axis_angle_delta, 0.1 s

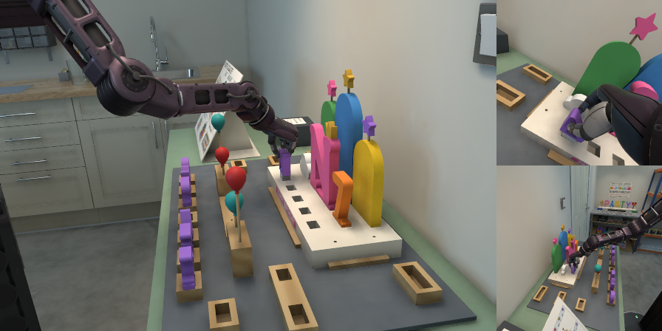R 553 -270 110, 15 21 -96, 89 -46 4, 8, tips 13 25 104, 13 52 105, 6 38 52, -9 36 47, -18 35 42. Base. Camera -62 -1059 463, 51 79 -36, 83 -56 -6

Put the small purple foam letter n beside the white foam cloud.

position: 0.0 0.0 -0.7; rotation: -1.00 0.03 0.06 0.1; gripper: 0.0; thumb: 0.1 1.2 -0.3; index: 0.1 -1.0 -0.3; middle: 0.0 0.0 0.0; ring: 0.0 0.0 0.0; little: 0.0 0.0 0.0
